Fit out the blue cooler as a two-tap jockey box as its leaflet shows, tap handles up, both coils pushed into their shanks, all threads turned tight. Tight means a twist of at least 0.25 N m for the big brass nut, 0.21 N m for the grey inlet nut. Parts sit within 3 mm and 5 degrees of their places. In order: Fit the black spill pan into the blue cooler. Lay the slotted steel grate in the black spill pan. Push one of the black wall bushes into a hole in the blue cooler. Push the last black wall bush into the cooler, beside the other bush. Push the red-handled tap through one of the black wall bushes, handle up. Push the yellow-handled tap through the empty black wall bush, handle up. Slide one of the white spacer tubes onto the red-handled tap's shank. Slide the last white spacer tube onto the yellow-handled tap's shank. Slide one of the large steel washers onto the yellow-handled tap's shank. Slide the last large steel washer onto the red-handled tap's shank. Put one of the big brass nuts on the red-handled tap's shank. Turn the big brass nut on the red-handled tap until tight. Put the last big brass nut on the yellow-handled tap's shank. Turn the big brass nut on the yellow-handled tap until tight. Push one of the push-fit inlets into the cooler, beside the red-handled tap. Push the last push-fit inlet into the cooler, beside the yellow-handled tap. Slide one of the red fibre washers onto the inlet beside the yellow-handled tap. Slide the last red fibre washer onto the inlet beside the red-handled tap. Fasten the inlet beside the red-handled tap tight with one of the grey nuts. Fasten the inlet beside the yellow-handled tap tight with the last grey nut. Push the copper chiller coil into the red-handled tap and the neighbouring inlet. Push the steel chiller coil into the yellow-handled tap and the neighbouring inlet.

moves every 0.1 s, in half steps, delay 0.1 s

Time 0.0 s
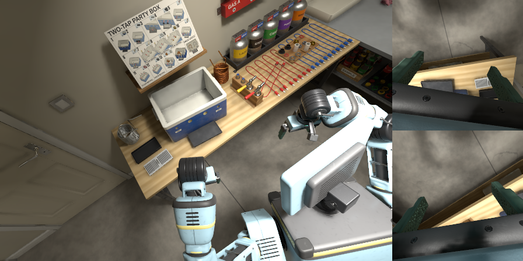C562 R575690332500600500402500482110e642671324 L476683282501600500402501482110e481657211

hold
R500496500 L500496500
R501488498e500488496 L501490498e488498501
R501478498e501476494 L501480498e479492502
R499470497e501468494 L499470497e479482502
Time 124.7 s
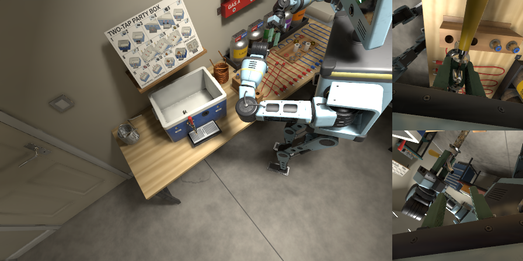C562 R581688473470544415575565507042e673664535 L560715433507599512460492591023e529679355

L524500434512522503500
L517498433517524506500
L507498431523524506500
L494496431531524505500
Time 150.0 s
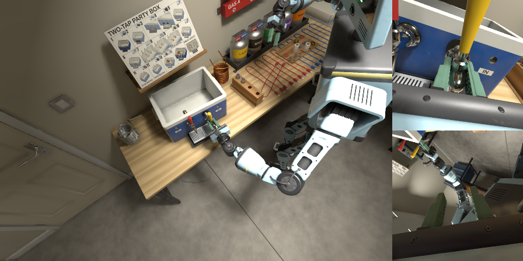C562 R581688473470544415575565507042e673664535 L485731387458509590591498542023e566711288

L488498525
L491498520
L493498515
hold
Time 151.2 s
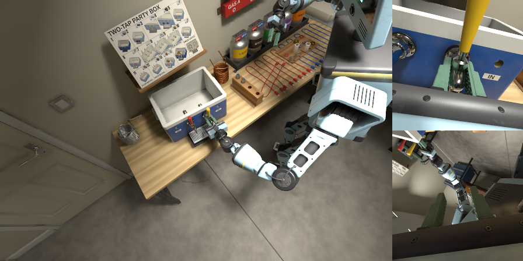C562 R581688473470544415575565507042e673664535 L483731392458508590591501542023e563712292

L497500507
L497502507
L497502507498498499500
hold
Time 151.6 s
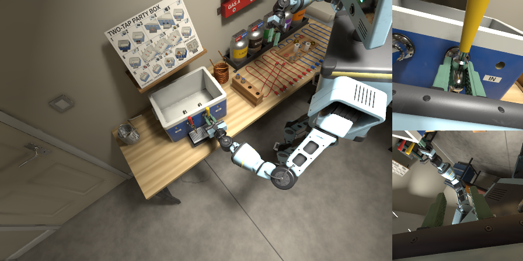C562 R581688473470544415575565507042e673664535 L482731394457509590590501543023e562712293

hold
hold
L500500500502500501500
hold
hold
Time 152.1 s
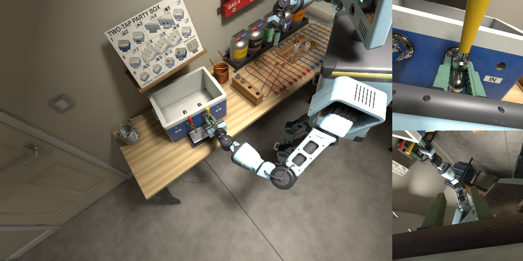C562 R581688473470544415575565507042e673664535 L482731394457508590590501543023e562713293

hold
L500500500502500501500
hold
hold
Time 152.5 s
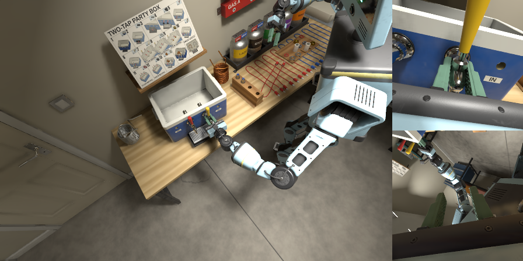C562 R581688473470544415575565507042e673664535 L482731394457507590590501543023e562714294

L500498500
L500500500498500499523
hold
hold
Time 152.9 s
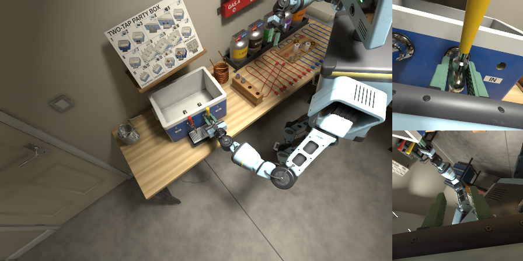C562 R581688473470544415575565507042e673664535 L482731394457508590590501543043e562713293

hold
hold
hold
hold
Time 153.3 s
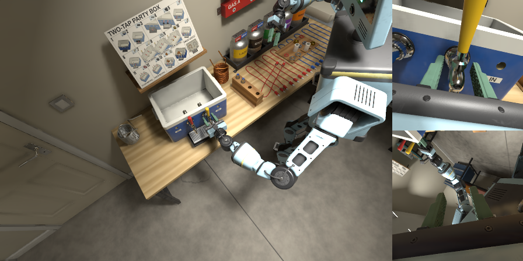C562 R581688473470544415575565507042e673664535 L482731394457508590590501543046e562713293

hold
L500502500498500499500
hold
hold
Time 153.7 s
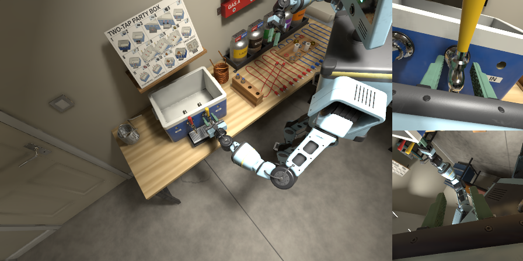C562 R581688473470544415575565507042e673664535 L482732394457509590590501543046e562712293

R494528537519502511500 L510496478
R486554575540502523500 L522490453
R484564592549504527500 L535480433497502501500
R485562590550504525500 L542466427
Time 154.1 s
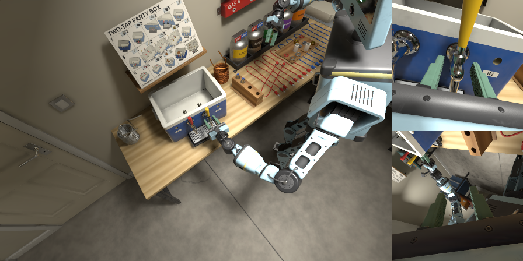C562 R579697486462558427567571522042e676664535 L486730385458510590590501543046e567709285

R484562592550504525500 L541432444
R483558585546502525500 L538398469502500501500
R489536557530502516500 L534378483
L534382487
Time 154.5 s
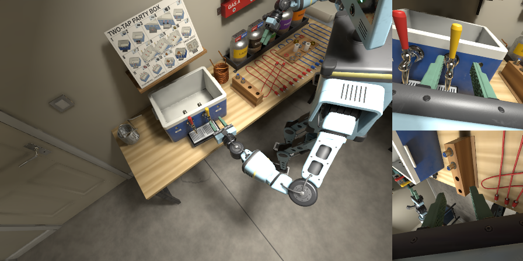C562 R576709503451570448555571543042e680665534 L494711376457510590590501543046e571693272

R500500500 L530400492
L524424496
L520430496502502501500
L520432496
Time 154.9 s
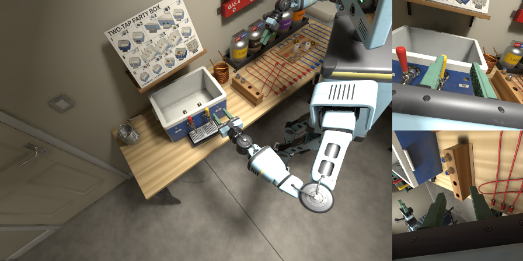C562 R576709503451570449556571544042e680665534 L499692373457510590590501543046e573678266

L520434496
R500500500 L517448497e513480491
L508474497e509496495
L501492498
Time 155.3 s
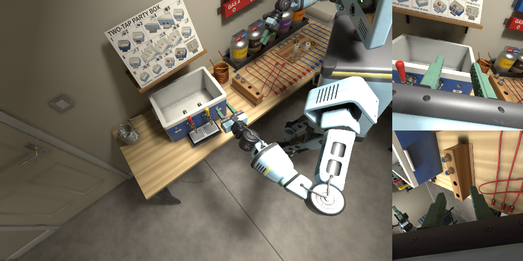C562 R576709503451570449556571544042e680665534 L503682372457510590590502543046e575672264

hold
hold
B500501498
B500504491
B501509479
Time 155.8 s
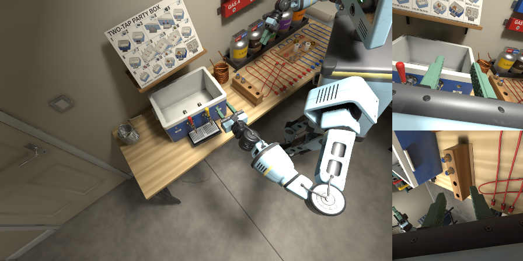C562 R576709503450570449556571543042e681665533 L502682373458510590590502543046e574672264

B502515467
B502521457
B502525447
B503528439
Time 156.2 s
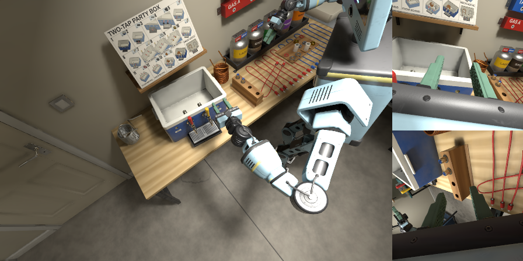C562 R584709503445570455560571537042e693665521 L497682382467510594594502533046e553672267

B504531432
B505533427
B505535423
B505536422
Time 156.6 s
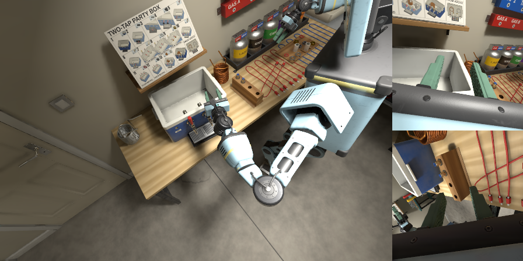C562 R603709501436570469567571522042e711665495 L489682404490510599600502509046e520672277

B505536421
B505535423
B504534427
B503531433
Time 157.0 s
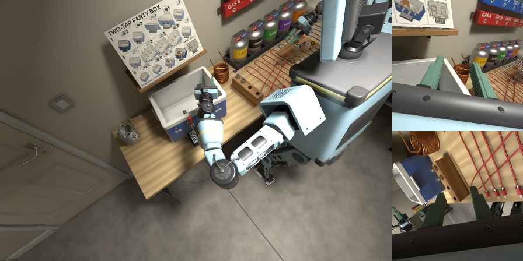C562 R619709495431570485570571506042e723665465 L486682426513510599599502486046e487672296

B503528439
B503523448
B502519458
B502514468
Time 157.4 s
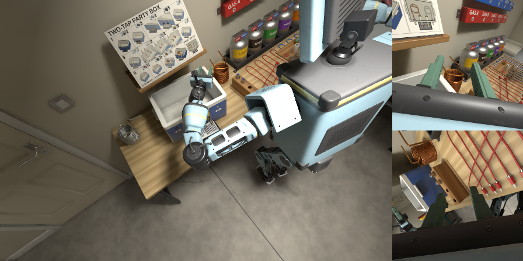C562 R629709489429570496571571495042e727665442 L487682442529510595596501471046e468672313

B501510479
hold
hold
hold
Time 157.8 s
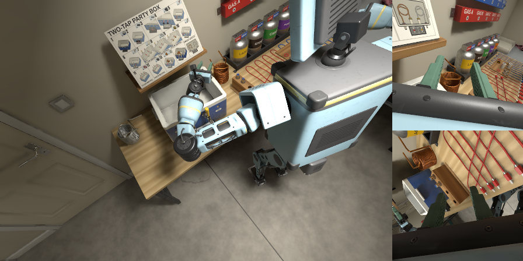C562 R631709487429570498570571492042e728665437 L487682446533510594594501467046e463672318

hold
hold
hold
R517516521515502496500
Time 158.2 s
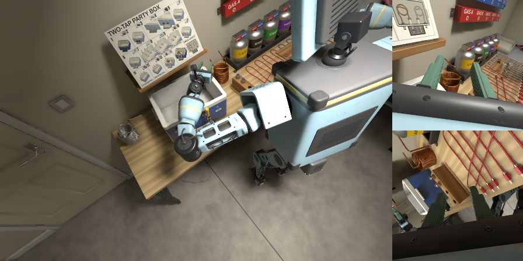C562 R632709487429570498570571492042e728665437 L488682446532510594594502467046e464672318

R536536547533502491503
R552554568546504486500
R562560581556504484500
R568564588561504482500
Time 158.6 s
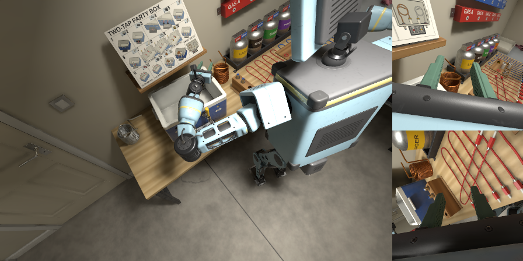C562 R640717498435573519576565509045e730666434 L488682446533510594594502467046e463672318

R568562588561506482504
R563556579557506482500
R558550575553504485500
R548542564545504488500
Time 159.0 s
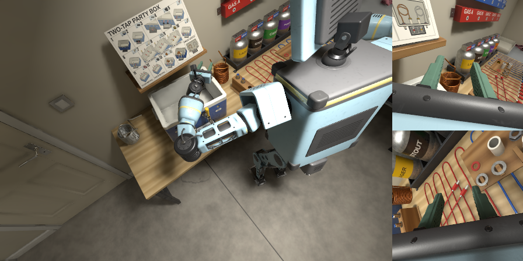C562 R654730516445566551584546530049e730669433 L488682446532510594594502467046e463672318

R536532547535504490500
R529524537527502493500
R526522534525502494500
R526522534525502494500
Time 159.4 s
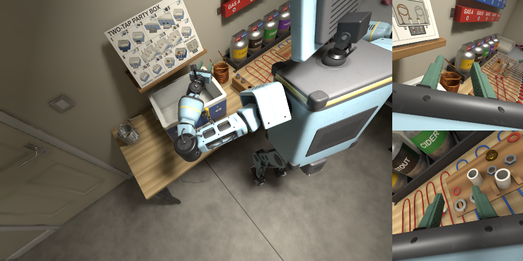C562 R662737527451554569587529539049e729674433 L488682446532510594594502467046e463672318

R528522535523502493504
R528522535523502493500
R526522534526502492500
R527524532526502492500
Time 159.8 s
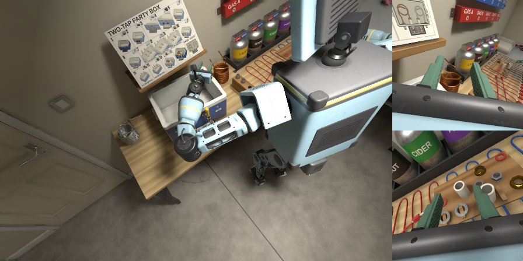C562 R668742534454543577589517543053e727687431 L488682446533510594594502467046e463672318

R531524534526504492500
R530522536527504493500
R532526536527504493500
R526522530523502493500
